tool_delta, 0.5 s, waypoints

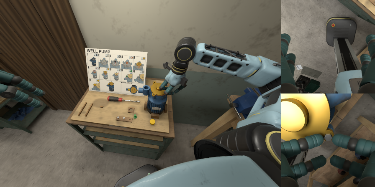R 155 385 345, 0 100 0, 88 0 47, 10, tips 19 -13 109, 19 13 109, -19 10 108, -19 -11 108. L -306 186 124, 0 100 0, 91 0 41, 112, tips 19 66 131, 19 -66 131, -19 -66 131, -19 66 131. Base. Head -24 49. Camera 1391, 0 75 66, 100 0 0

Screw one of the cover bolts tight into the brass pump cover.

R512518501501500360502t500499500i500502500m500503501r500497500 L500500500 B500500500
